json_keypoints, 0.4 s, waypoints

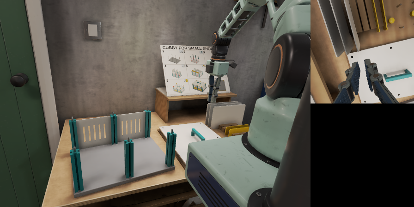R 571 -236 188, 0 1 -100, -100 0 0, 14. Base. Camera -166 328 453, 89 -32 -33, -32 -95 4
{"arm": {"points": [570.7, -236.9, 307.7, 587.5, -235.8, 187.6, 553.5, -235.9, 187.7]}, "base": [0.0, 0.0, 0.000]}

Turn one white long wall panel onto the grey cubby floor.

{"arm": {"points": [572.7, -360.5, 287.5, 590.2, -360.4, 167.6, 556.2, -359.9, 167.5]}, "base": [-0.1, 0.0, 0.000]}
